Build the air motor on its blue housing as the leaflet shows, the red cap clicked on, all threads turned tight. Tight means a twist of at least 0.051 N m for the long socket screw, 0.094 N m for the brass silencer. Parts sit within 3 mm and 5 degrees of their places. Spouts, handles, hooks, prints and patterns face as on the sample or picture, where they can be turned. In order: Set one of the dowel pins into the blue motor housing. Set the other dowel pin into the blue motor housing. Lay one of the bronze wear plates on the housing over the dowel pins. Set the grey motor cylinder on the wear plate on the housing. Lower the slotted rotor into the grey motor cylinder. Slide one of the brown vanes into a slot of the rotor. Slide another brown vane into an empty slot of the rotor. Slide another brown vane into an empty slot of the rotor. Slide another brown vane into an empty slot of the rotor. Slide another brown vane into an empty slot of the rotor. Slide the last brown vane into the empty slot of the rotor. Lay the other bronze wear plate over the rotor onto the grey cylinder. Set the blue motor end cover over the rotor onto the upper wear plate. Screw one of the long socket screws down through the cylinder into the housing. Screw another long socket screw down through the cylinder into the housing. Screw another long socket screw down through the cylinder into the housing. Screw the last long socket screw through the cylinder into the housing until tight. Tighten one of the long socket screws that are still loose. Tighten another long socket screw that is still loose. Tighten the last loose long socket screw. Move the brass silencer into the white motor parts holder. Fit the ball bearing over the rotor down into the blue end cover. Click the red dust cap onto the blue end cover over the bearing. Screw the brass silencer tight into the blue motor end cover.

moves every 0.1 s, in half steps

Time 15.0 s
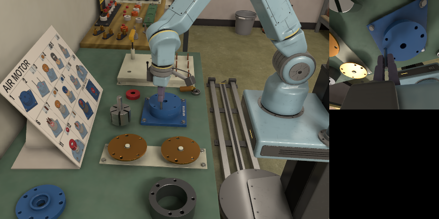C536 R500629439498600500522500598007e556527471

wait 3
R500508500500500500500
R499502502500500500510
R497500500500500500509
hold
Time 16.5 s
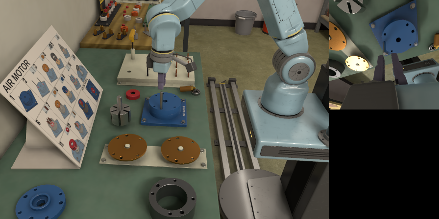C536 R500616441497600500523500597018e562523471

R499490584500508500500
R499508605498510499500
R500508603500508500500
R500510603500508500500
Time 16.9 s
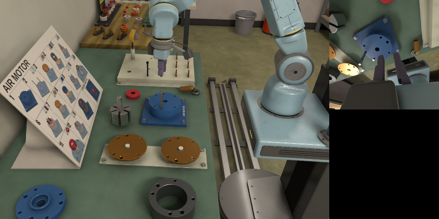C536 R499617463498600500529501596019e566521480

R502510602500510500500
R500510603500510500500
R500508603500510500500
R499508602500510500500
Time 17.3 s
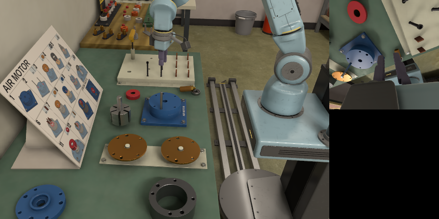C536 R499620486498600500536501593019e568521488

R500508603501510498500
R500510603501508498500
R500510603500508500500
R500508603498510499500e497514550
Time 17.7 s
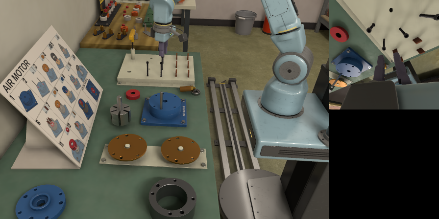C536 R499622509498600500542501591019e567524497

R500508603498510499500e497518553
R500510603500510500500e495520549
R500508601500510500500e493520544
R500508601500508500500e493522547
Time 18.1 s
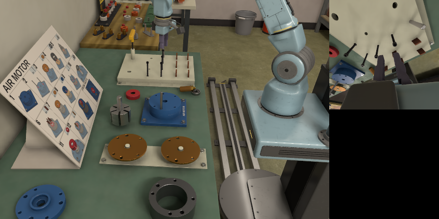C536 R499623532499600499549501587019e566528508

R500508598500508500500
R500508579500508500500
R500506558502506501500
R500504537
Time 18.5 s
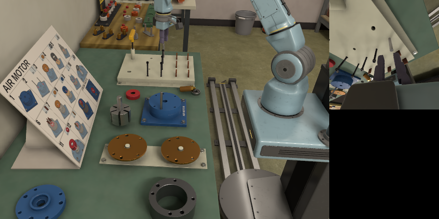C536 R499625548498600500553501585019e564533517

R499500520500502500500
R501500508
hold
hold
hold
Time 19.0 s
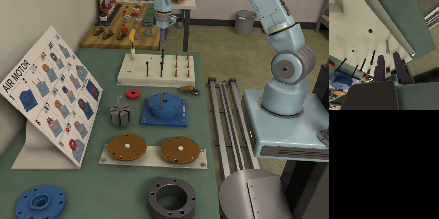C536 R500625549499600499554501584019e564534518

hold
R500518500
R500536500
R499548502
